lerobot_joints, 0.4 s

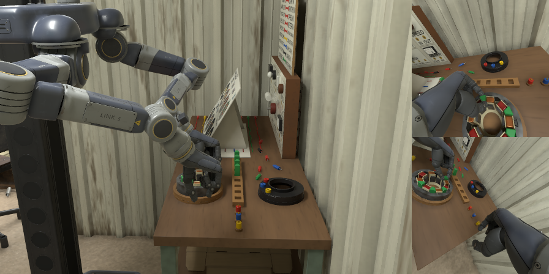R joints 84 90 -112 112 88 -33 -10, 416 -277 119, 0 0 -100, 82 58 0, 13, tips 15 27 124, 15 67 126, 6 43 74, -10 40 66, -21 39 60. L joints 14 67 -112 106 18 -89 138, 427 -17 67, 19 -30 -93, -90 -43 -4, 6, tips 15 -31 124, 16 -60 126, 7 -45 63, -10 -43 56, -22 -42 51. Torso joints 559. Base. Camera 489 -1177 583, -6 94 -33, 100 6 -1
{"right_j1.pos": 83.8, "right_j2.pos": 90.2, "right_j3.pos": -112.0, "right_j4.pos": 111.9, "right_j5.pos": 88.2, "right_j6.pos": -32.8, "right_j7.pos": -10.2, "right_grip.pos": 14, "right_thumb_x.pos": 15.4, "right_thumb_y.pos": 26.8, "right_thumb_z.pos": 124.0, "right_index_x.pos": 15.2, "right_index_y.pos": 66.8, "right_index_z.pos": 125.5, "right_middle_x.pos": 6.2, "right_middle_y.pos": 43.5, "right_middle_z.pos": 73.8, "right_ring_x.pos": -10.1, "right_ring_y.pos": 39.9, "right_ring_z.pos": 66.0, "right_little_x.pos": -21.1, "right_little_y.pos": 39.3, "right_little_z.pos": 59.7, "left_j1.pos": 14.3, "left_j2.pos": 66.8, "left_j3.pos": -112.2, "left_j4.pos": 106.2, "left_j5.pos": 18.0, "left_j6.pos": -88.5, "left_j7.pos": 137.9, "left_grip.pos": 7, "left_thumb_x.pos": 14.5, "left_thumb_y.pos": -31.5, "left_thumb_z.pos": 124.3, "left_index_x.pos": 15.6, "left_index_y.pos": -60.1, "left_index_z.pos": 126.4, "left_middle_x.pos": 6.9, "left_middle_y.pos": -45.3, "left_middle_z.pos": 63.0, "left_ring_x.pos": -10.3, "left_ring_y.pos": -43.0, "left_ring_z.pos": 56.1, "left_little_x.pos": -22.0, "left_little_y.pos": -42.1, "left_little_z.pos": 50.8, "t1.pos": 559.4, "forward.pos": 0.0, "left.pos": 0.0, "turn_left.pos": 0.0}

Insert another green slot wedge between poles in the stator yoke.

{"right_j1.pos": 83.8, "right_j2.pos": 90.2, "right_j3.pos": -112.0, "right_j4.pos": 111.9, "right_j5.pos": 88.2, "right_j6.pos": -32.8, "right_j7.pos": -10.2, "right_grip.pos": 13, "right_thumb_x.pos": 15.2, "right_thumb_y.pos": 26.9, "right_thumb_z.pos": 124.0, "right_index_x.pos": 14.9, "right_index_y.pos": 66.9, "right_index_z.pos": 125.4, "right_middle_x.pos": 6.1, "right_middle_y.pos": 42.9, "right_middle_z.pos": 73.1, "right_ring_x.pos": -10.2, "right_ring_y.pos": 39.7, "right_ring_z.pos": 66.0, "right_little_x.pos": -20.7, "right_little_y.pos": 39.4, "right_little_z.pos": 59.8, "left_j1.pos": 14.3, "left_j2.pos": 66.8, "left_j3.pos": -112.3, "left_j4.pos": 106.1, "left_j5.pos": 17.9, "left_j6.pos": -88.5, "left_j7.pos": 138.0, "left_grip.pos": 11, "left_thumb_x.pos": 14.5, "left_thumb_y.pos": -28.9, "left_thumb_z.pos": 124.2, "left_index_x.pos": 14.7, "left_index_y.pos": -65.0, "left_index_z.pos": 126.0, "left_middle_x.pos": 6.9, "left_middle_y.pos": -43.8, "left_middle_z.pos": 66.0, "left_ring_x.pos": -10.3, "left_ring_y.pos": -40.5, "left_ring_z.pos": 59.6, "left_little_x.pos": -22.0, "left_little_y.pos": -40.6, "left_little_z.pos": 53.8, "t1.pos": 559.4, "forward.pos": 0.0, "left.pos": -0.1, "turn_left.pos": 0.0}
